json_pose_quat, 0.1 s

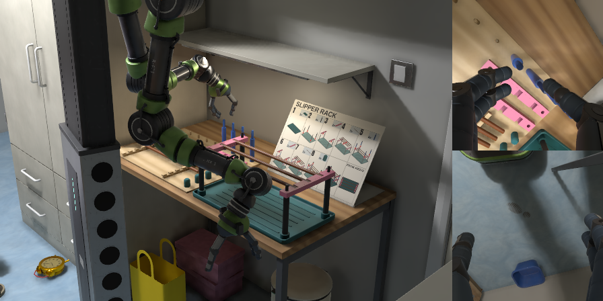R 153 -407 80, 0 0 -100, 100 0 0, 126, tips 0 -75 146, 12 74 147, -12 74 147. L 555 439 179, 24 6 -97, 81 -57 17, 37, tips 0 27 146, 12 -26 147, -12 -27 147. Base. Camera -502 -1652 1007, 42 82 -39, 89 -45 0
{"right": {"position": [0.153, -0.407, 0.080], "rotation": [0.001, 0.708, 0.707, 0.000], "gripper": 0.126, "thumb": [0.000, -0.075, 0.146], "index": [0.012, 0.074, 0.147], "middle": [-0.012, 0.074, 0.147]}, "left": {"position": [0.555, 0.439, 0.179], "rotation": [0.030, 0.877, 0.464, 0.122], "gripper": 0.037, "thumb": [0.000, 0.027, 0.146], "index": [0.012, -0.026, 0.147], "middle": [-0.012, -0.027, 0.147]}, "base": [0.000, 0.000, 0.000]}

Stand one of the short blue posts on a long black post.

{"right": {"position": [0.153, -0.407, 0.079], "rotation": [0.000, 0.708, 0.707, 0.000]}, "left": {"position": [0.560, 0.455, 0.174], "rotation": [0.032, 0.860, 0.495, 0.121], "index": [0.012, -0.027, 0.147], "middle": [-0.012, -0.026, 0.147]}}
